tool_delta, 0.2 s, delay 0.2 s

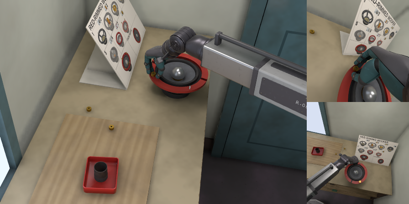R 65 943 1129, 3 100 -1, -66 2 75, 24, tips 14 28 122, 24 67 123, 6 67 123, -8 31 78, -18 32 70. Base. Camera 1059, 5 70 72, 100 -7 0

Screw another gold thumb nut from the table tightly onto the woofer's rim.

R498501500498500401499t500500500i500500501r500500499l500500500
